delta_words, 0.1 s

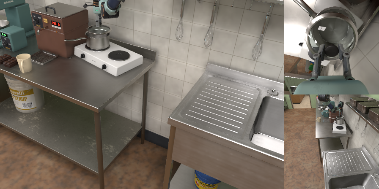R -281 713 1917, 0 100 0, 15 0 99, 39. Base. Camera 932, 2 56 82, 100 -4 0

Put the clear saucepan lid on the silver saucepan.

R right 4 up 1 away 13 tipaway 0 close 9 B500500500
